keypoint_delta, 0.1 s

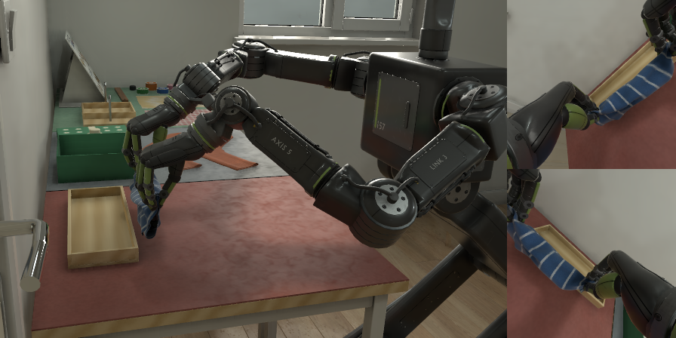R -222 368 1112, -18 98 -8, -87 -19 -46, 0, tips 15 38 126, 22 51 126, 4 51 126, -13 47 122, -28 49 109. L -162 366 923, -19 98 -1, 98 19 11, 0, tips 16 -39 125, 22 -51 126, 4 -48 126, -12 -47 122, -28 -49 109. Base. Camera 476, 1 31 95, 100 -4 0

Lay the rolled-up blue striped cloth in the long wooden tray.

R463502519489498493489496493t501519493i499489496m500496498l500501500 L464501516484498499485495499t501482494i498510496m500505497l500500500 B500500500
